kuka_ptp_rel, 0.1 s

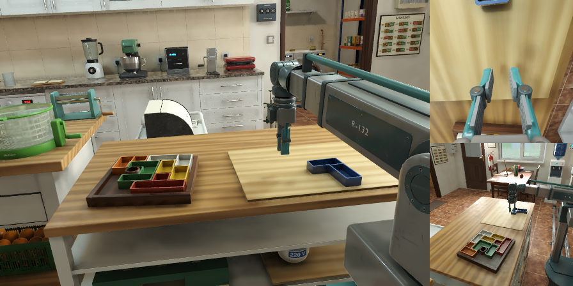R joints 85 95 73 73 0 -95 95, 102 -602 101, 0 0 -100, 1 100 0, 24. Torso joints 622. Base. Camera 403 307 453, -9 -94 -33, -99 12 -5

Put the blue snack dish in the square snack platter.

PTP_REL {A1 2.53, A2 0.01, A3 -0.7, A4 -0.7, A5 0.00, A6 0.06, A7 -2.97}
